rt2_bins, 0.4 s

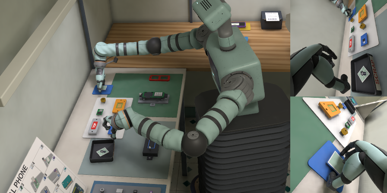R 635 -345 829, 5 -2 -100, 26 96 0, 34, tips 13 7 92, 13 71 93, 5 36 62. L 608 154 943, 37 -7 -93, -39 89 -22, 31, tips 13 -10 91, 13 -69 91, 5 -37 62. Base. Camera 499 1518 2096, -4 -81 -59, -99 11 -9

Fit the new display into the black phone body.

0 128 127 127 130 129 126 175 128 133 126 128 124 127 128 128 128 128 128 128 128 128 128 157 128 128 128 128 128 128 128 128 128 128 128 128
